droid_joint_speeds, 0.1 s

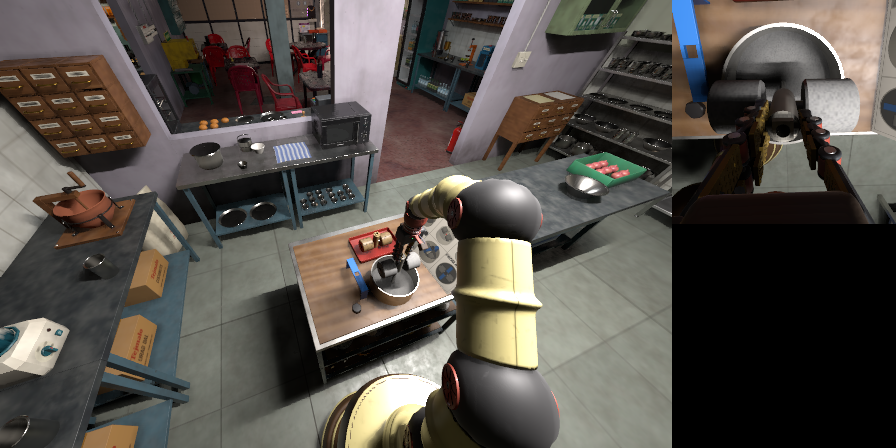R joints 10 15 33 87 0 44 -29, 602 -101 253, 0 0 -100, 32 -95 0, 32. Torso joints 354. Base. Camera 62 188 1026, 69 -2 -72, -3 -100 0

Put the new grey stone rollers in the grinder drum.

[0.00, 0.01, 0.02, 0.00, 0.00, -0.03, 0.00, 1.00, 0.000, 0.000, 0.000, 0.00]
